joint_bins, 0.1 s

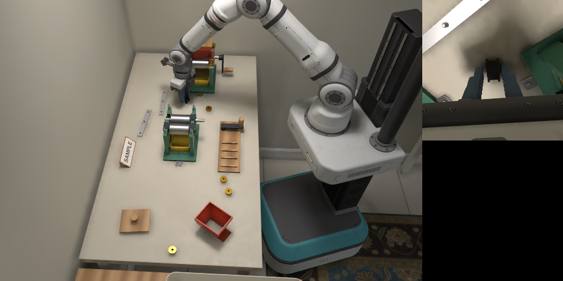R joints 35 44 98 -1 38 12, 519 -336 25, 0 0 -100, -72 -70 0, 28. Torso joints 482. Base. Camera 711 799 1142, -16 -61 -77, -96 26 -1

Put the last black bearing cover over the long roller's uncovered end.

128 128 128 128 128 128 30 128 128 128 128
